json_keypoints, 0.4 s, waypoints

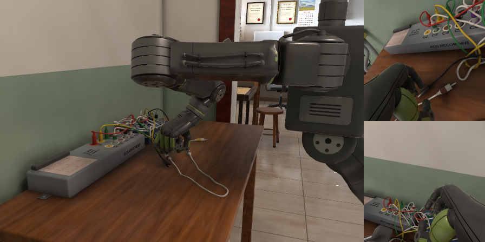R 458 -43 212, 28 59 -76, 92 5 39, 13, tips 17 27 106, 17 67 108, 6 44 75, -10 40 66, -22 39 60. L 404 118 29, 6 -5 -100, -70 -72 0, 13, tips 17 -27 107, 17 -67 108, 6 -43 74, -10 -40 66, -21 -39 59. Base. Camera 33 881 333, 40 -89 -23, -91 -41 1
{"right": {"points": [424.2, -113.7, 303.4, 443.2, -44.3, 205.9, 473.4, -42.6, 218.6], "thumb": [17.2, 27.4, 106.1], "index": [17.2, 66.9, 108.0], "middle": [6.1, 43.7, 74.5], "ring": [-9.9, 40.1, 66.4], "little": [-21.6, 39.0, 59.9]}, "left": {"points": [397.7, 124.2, 148.7, 393.0, 105.8, 29.1, 415.9, 129.5, 29.1], "thumb": [17.2, -27.1, 106.6], "index": [17.3, -66.7, 107.8], "middle": [6.2, -43.5, 74.3], "ring": [-9.7, -40.1, 66.0], "little": [-21.1, -39.3, 59.3]}, "base": [0.0, 0.0, 0.000]}

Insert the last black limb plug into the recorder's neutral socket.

{"right": {"points": [424.2, -113.5, 303.3, 443.1, -44.1, 205.9, 473.4, -42.4, 218.6], "thumb": [17.1, 27.4, 106.1], "index": [16.7, 67.0, 108.0], "middle": [6.1, 43.7, 74.9], "ring": [-9.9, 40.1, 66.5], "little": [-21.4, 39.0, 60.0]}, "left": {"points": [399.0, 153.5, 122.3, 398.6, 135.0, 2.6, 416.6, 162.5, 2.8], "thumb": [17.2, -27.2, 106.6], "index": [17.2, -66.4, 107.8], "middle": [6.2, -43.5, 74.5], "ring": [-9.8, -40.0, 65.9], "little": [-20.8, -39.4, 59.3]}, "base": [0.0, -0.1, 0.000]}
